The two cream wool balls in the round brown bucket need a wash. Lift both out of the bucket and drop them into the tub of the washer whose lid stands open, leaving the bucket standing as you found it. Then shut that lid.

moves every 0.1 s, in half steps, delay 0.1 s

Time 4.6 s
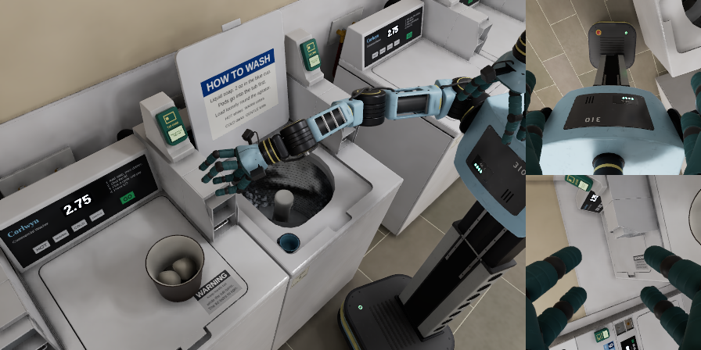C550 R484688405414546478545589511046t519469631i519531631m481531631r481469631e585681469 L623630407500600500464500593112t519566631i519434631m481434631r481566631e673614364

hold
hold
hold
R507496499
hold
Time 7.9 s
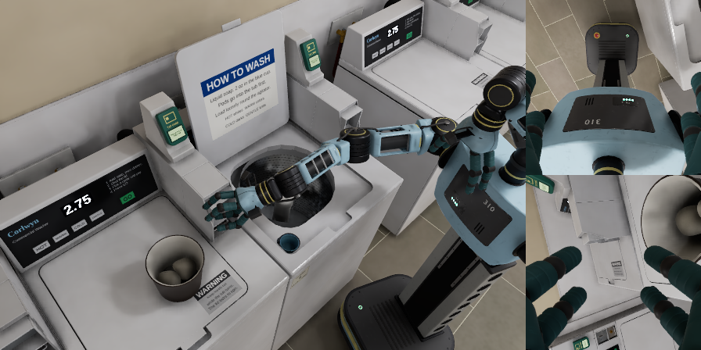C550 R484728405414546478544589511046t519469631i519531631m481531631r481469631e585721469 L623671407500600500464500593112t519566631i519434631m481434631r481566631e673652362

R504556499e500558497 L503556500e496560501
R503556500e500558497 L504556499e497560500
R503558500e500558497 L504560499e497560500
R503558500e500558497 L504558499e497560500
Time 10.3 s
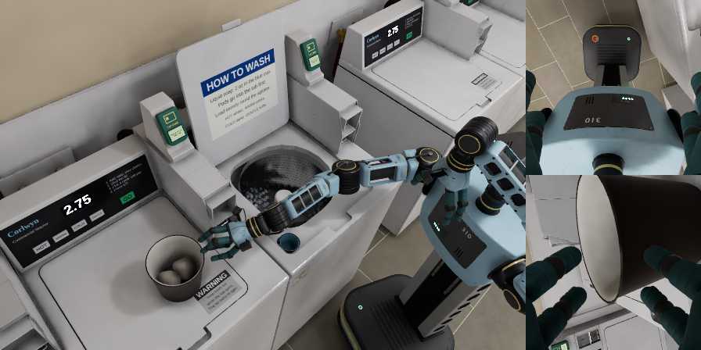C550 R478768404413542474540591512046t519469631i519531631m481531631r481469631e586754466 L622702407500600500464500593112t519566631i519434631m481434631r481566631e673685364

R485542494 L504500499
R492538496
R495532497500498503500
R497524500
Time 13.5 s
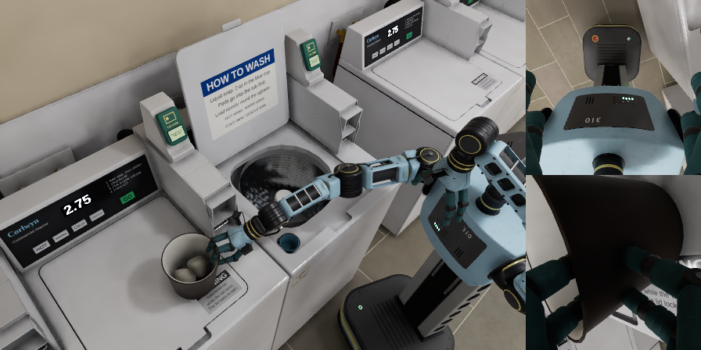C550 R484779405427564475560577521017t519481630i519514630m481514629r481481630e586752462 L623702407500600500464500593112t519566631i519434631m481434631r481566631e673685363

hold
Rt500499500i500503501m500503501r500500501
Rr500499500
R506498500t500501499i500501500m500501500r500502499
R513498502500500494500t500506498i500492497m500492497r500509497
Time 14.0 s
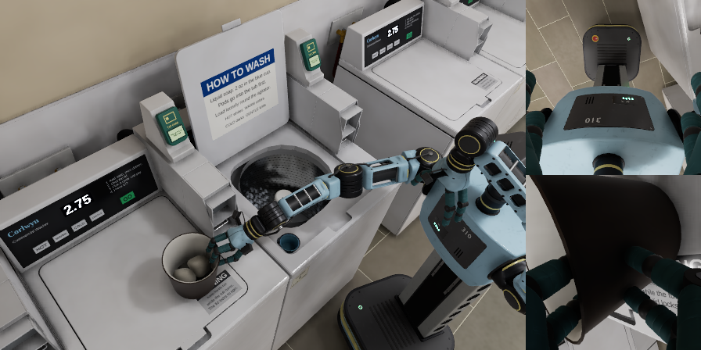C550 R484779405428565475561576521021t519480631i519516630m481516630r481480631e587752462 L623702407500600500464500593112t519566631i519434631m481434631r481566631e673685363

R522496505504500489500t500510497i500486495m500486495r500515495
R531494505506500482500t500509497i500486494m500486494r500514495
R536494506507500481500t500509497i500486494m500486494r500513495
R538492507508500478500t500507498m500486494r500511496
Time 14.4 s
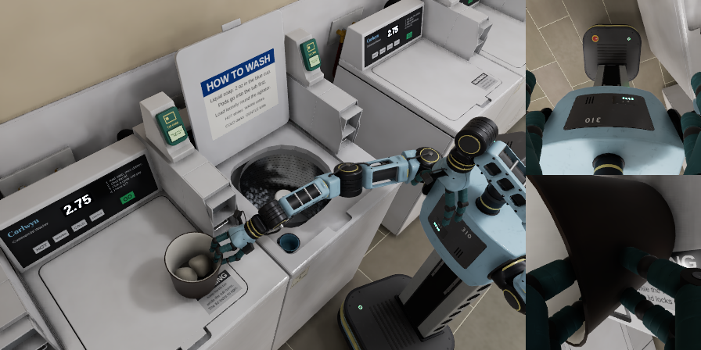C550 R486779406431568476565573522008t519486629i519511628m481511629r481488628e586752462 L623702407500600500464500593112t519566631i519434631m481434631r481566631e673685363

R539492506508500478500t500507498i500489495r500510496
R541488508508500478500i500488495m500486494r500511496
R542484506507500481500t500507497i500487494m500484492r500512494
R542474506i500486493r500513494
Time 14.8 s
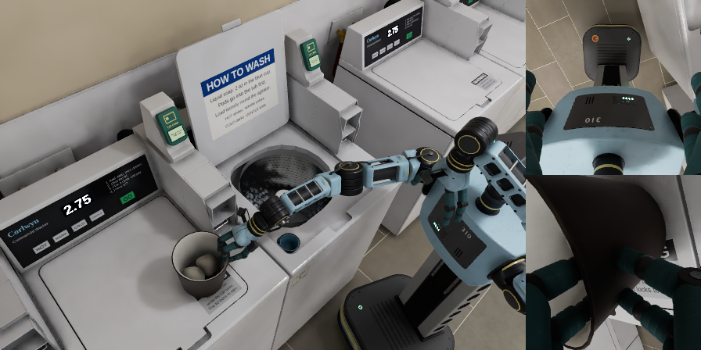C550 R491779407440577479573564525004t518488628i519509628m481510628r481490628e586749462 L622702407500600500464500593112t519566631i519434631m481434631r481566631e673685363

R545466507502500493500
R556466510
R573470515
R593480521
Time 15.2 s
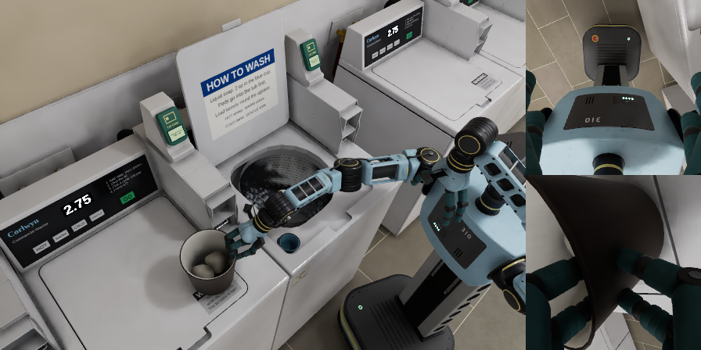C550 R497775408444581481577559526003t518489628i519508628m481509628r481490628e586749466 L622702407500600500464500593112t519566631i519434631m481434631r481566631e673685363

R608486526
R619492536
R623494543
R622496551i500487494
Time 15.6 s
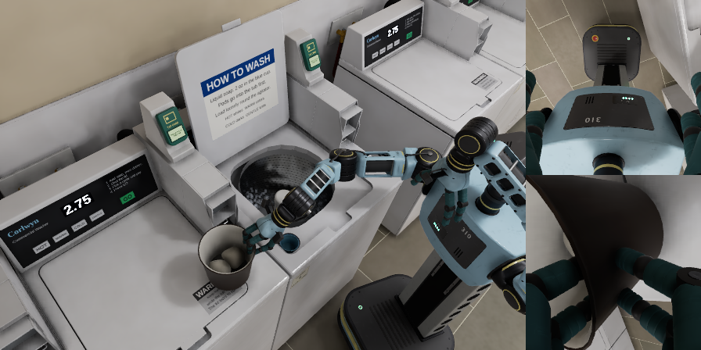C550 R512773411444581481577559526003t518489628i519508628m481509628r481490628e584753481 L622702407500600500464500593112t519566631i519434631m481434631r481566631e673685363

R620498558
R617498561
R615498562
R606500557
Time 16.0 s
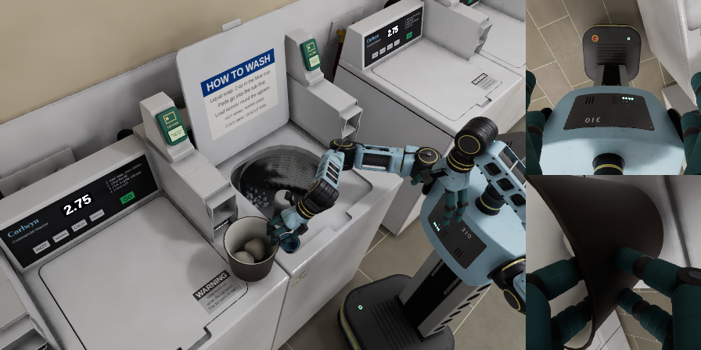C550 R529773419444581481576559526003t518489628i519508628m481509628r481490628e586757496 L622702407500600500464500593112t519566631i519434631m481434631r481566631e673685363

R592504550
R568510537
R542516522
R523524509
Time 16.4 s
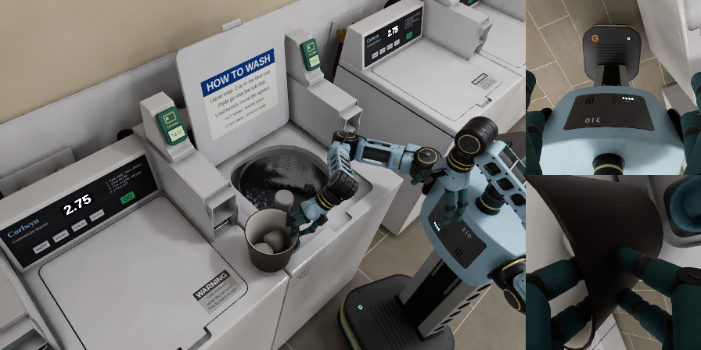C550 R543773427444581481577559526003t518489628i519508628m481509628r481490628e590758506 L623702408500600500464500593112t519566631i519434631m481434631r481566631e673685363

R513528502
R507522499
hold
hold
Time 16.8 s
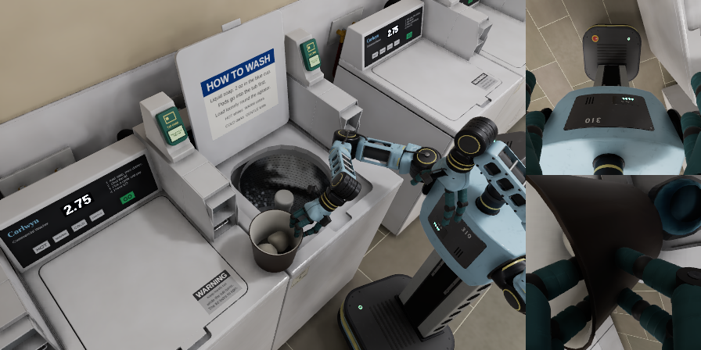C550 R546778429445581481577558526003t518489628i519508628m481509628r481490628e592760509 L622702407500600500464500593112t519566631i519434631m481434631r481566631e673685363

hold
R503496500500500503500
hold
R503498500t500505498i500490495m500488494r500509496
Rt500502500i500497499m500496499r500503499
Rt500499500i500501500m500501500r500499500
Rt500497500i500503500m500503500r500497500
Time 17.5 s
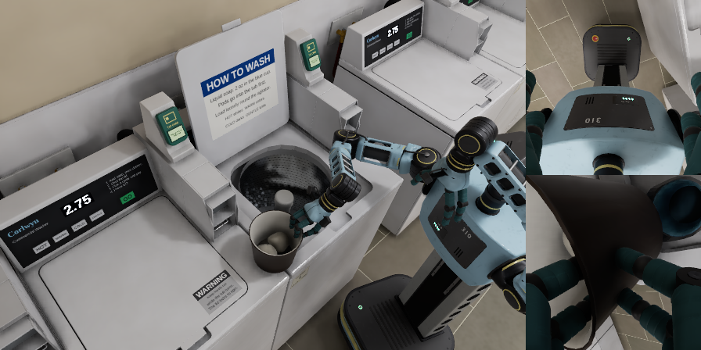C550 R546778429444581481577559526003t518488628i519508628m481509628r481490628e592760509 L622702407500600500464500593112t519566631i519434631m481434631r481566631e673685363

R503498497500500500500t500495500i500505500m500505500r500495500
Rt500480502i500523502m500521502r500480502
R502500499t500474502i500531502m500530501r500473502
Rt500479502i500526502m500525502r500476502
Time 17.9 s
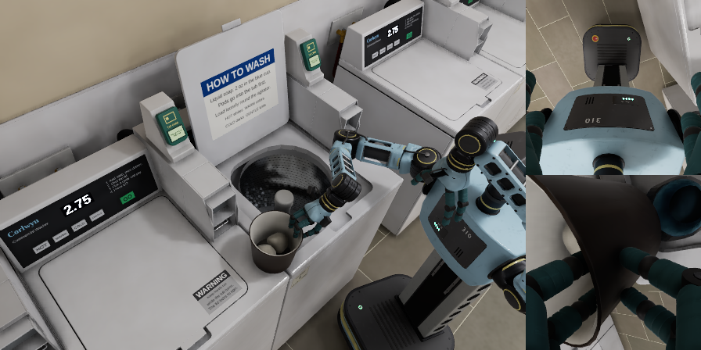C550 R546778429444581481576559526018t518481629i519515629m481516629r481483629e592760509 L623702407500600500464500593112t519566631i519434631m481434631r481566631e673685363

Rt500489501
Rt500496500
Rt500498500r500497500
hold
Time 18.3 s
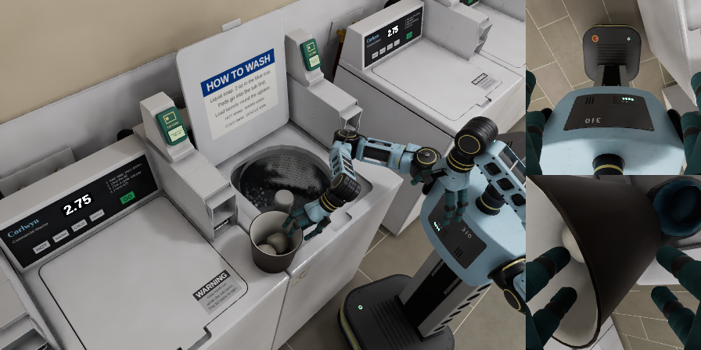C550 R546778429444581481577559526065t518459631i519541631m481541631r481460631e592760509 L623702407500600500464500593112t519566631i519434631m481434631r481566631e673685363

hold
hold
Rr500499500
R504500499
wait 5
R500498497
hold
hold
hold
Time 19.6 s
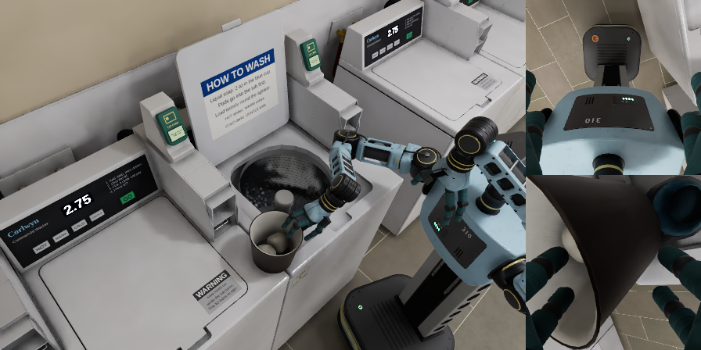C550 R546779429444581481577559526066t518459631i519541631m481541631r481459631e592760509 L623702407500600500464500593112t519566631i519434631m481434631r481566631e673685363

R502498499
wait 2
R502496499 L503496497
R503486497e499488498 L503486497e497490500
R503472497e499474498 L504472499e497474500
R504454499e500456500 L504456499e499456498
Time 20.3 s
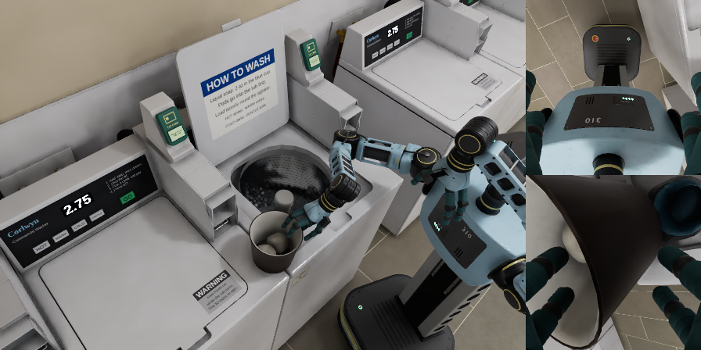C550 R546778429444581481577559526066t518459631i519541631m481541631r481459631e592760509 L622701407500600500464500593112t519566631i519434631m481434631r481566631e673685364

R504440499e499444498 L504442499e497446503
R503428500e497438497 L504430499e502440512
R503426500e497436497 L504428499e506438516
R502430499e497438497 L502432499e505438512
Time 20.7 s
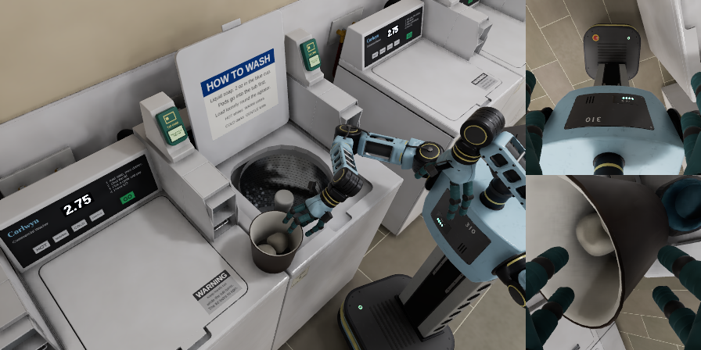C550 R546770429444581481577559526066t518459631i519541631m481541631r481459631e592753509 L623694407500600500465500593112t519566631i519434631m481434631r481566631e673677364

R502436499e499438498 L503436497e502438506
R503438497e499440498 L503438497e497440500
R503440497e500440500 L503440497e495440494
R504438499e500438500 L504438499e496440498
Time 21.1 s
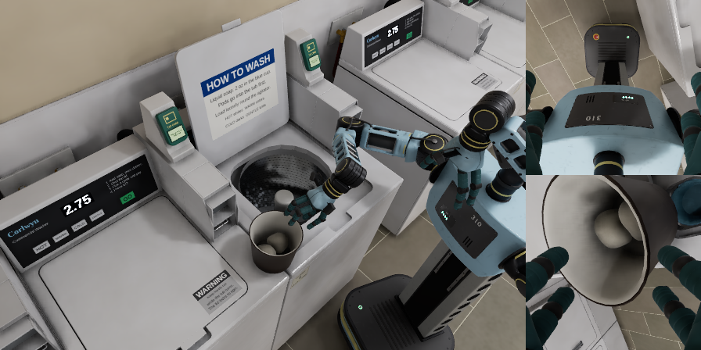C550 R546760429444581481577559526066t518459631i519541631m481541631r481459631e591743509 L622683407500600500465500593112t519566631i519434631m481434631r481566631e673668366

R503438500e500438500 L504438499e497440500
R503438500e500438500 L504438499e497440500
R503436500e499440498 L504438499e498440501
R503438497e499440498 L504440499e496440498
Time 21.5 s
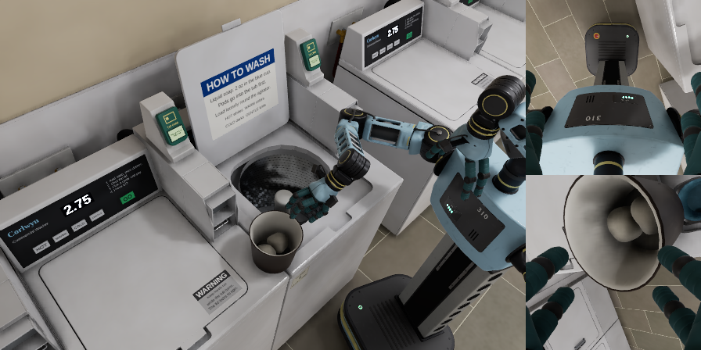C550 R546751429444581481577559526066t518459631i519541631m481541631r481459631e591734509 L623674407500600500464500593112t519566631i519434631m481434631r481566631e673659365

R503444497e500442500 L503446497e494442490
R503458497e501450502 L503458497e494448487
hold
hold
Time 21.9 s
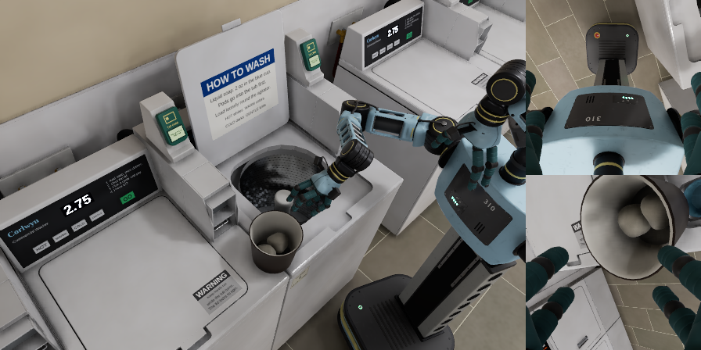C550 R546743429444581481577559526066t518459631i519541631m481541631r481459631e592725509 L623666407500600500465500593112t519566631i519434631m481434631r481566631e673650364

hold
hold
hold
R499498498506490500500 L504498499
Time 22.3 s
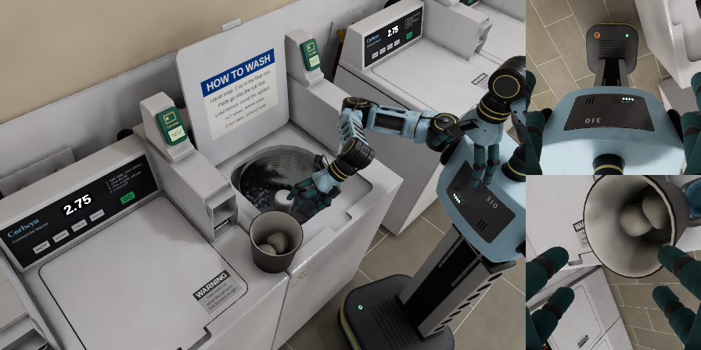C550 R546741429444581481577559526066t518459631i519541631m481541631r481459631e592723509 L622664407500600500464500593112t519566631i519434631m481434631r481566631e673647363

R493502495514476501500
R485508492524456501500
R478512490534440500500
R474516488541428499500
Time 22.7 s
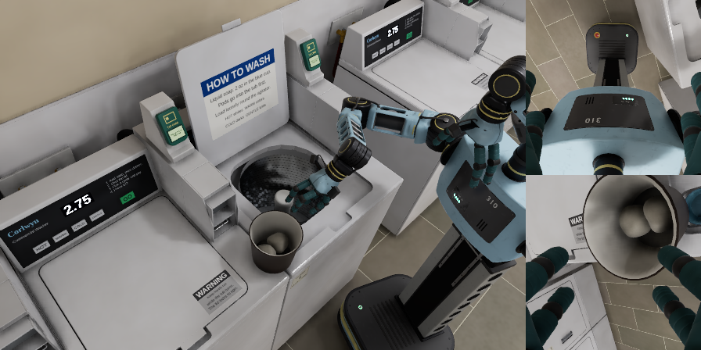C550 R544742428447582480572556540066t518459631i519541631m481541631r481459631e592722509 L623664407500600500464500593112t519566631i519434631m481434631r481566631e673647363

R470518486544420499500
R470518483547416500500
R469520485547414500500
R469524485544414499500
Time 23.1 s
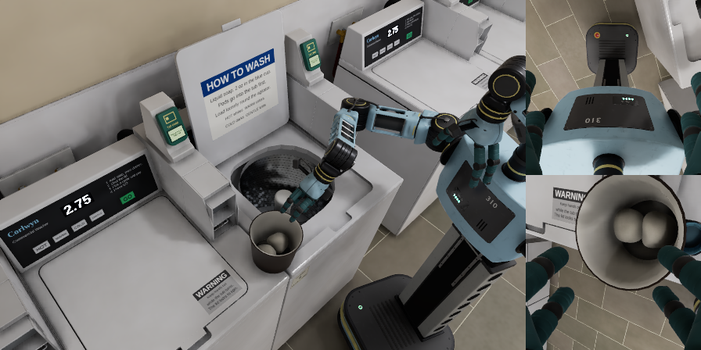C550 R539745426456588480548542577066t518459631i519541631m481541631r481459631e590721506 L622664407500600500464500593112t519566631i519434631m481434631r481566631e673647364

R470528486540412501500
R470534486535410502500
R470538486533408501500
R469542485531406500500
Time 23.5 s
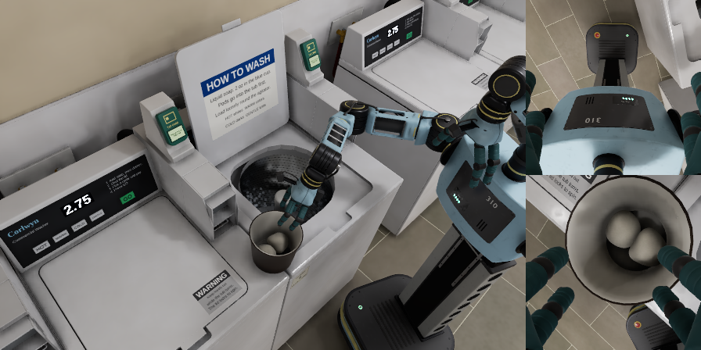C550 R534750424466592481507523597066t518459631i519541631m481541631r481459631e588720500 L622664407500600500464500593112t519566631i519434631m481434631r481566631e673647364

R469544485530406498500
R470544486528410500500
R473540486526418499500
R478532490521432500500
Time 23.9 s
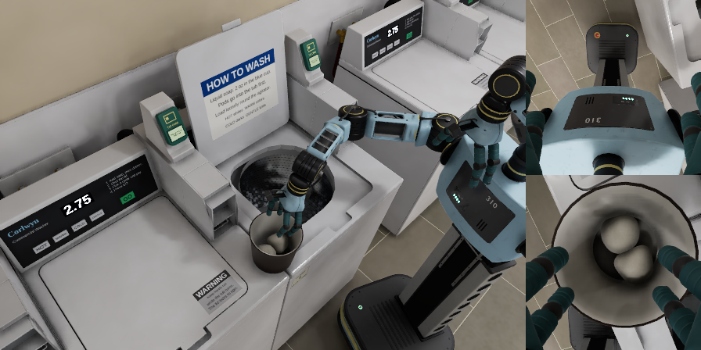C550 R529758422477596482456506590066t518459631i519541631m481541631r481459631e586720492 L622664407500600500464500593112t519566631i519434631m481434631r481566631e673647364

R485522492516448500500
hold
hold
R502500499501494502500
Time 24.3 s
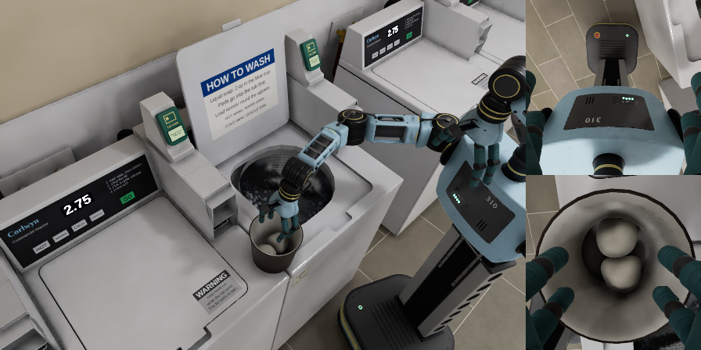C550 R527761421482597484438501578066t518459631i519541631m481541631r481459631e585719489 L622664407500600500464500593112t519566631i519434631m481434631r481566631e673647364

hold
hold
hold
R503520497501502502500t500498500i500503500m500502500r500498500
R502544496501504502500
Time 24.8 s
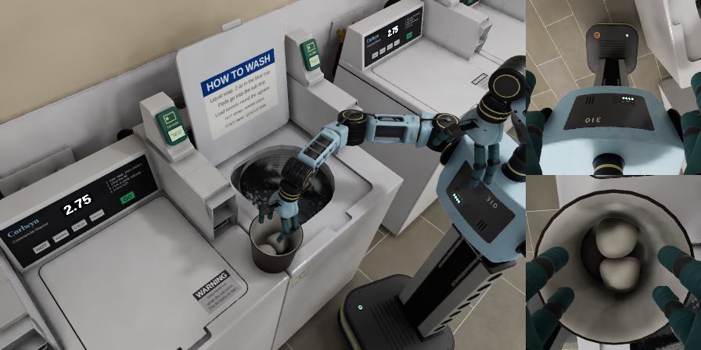C550 R527761421481597484436501577066t518459631i519541631m481541631r481459631e585719488 L622664407500600500464500593112t519566631i519434631m481434631r481566631e673647364

R502568496500506503500t500498500i500502500
R502582496
R503590497500504503500
R504592499
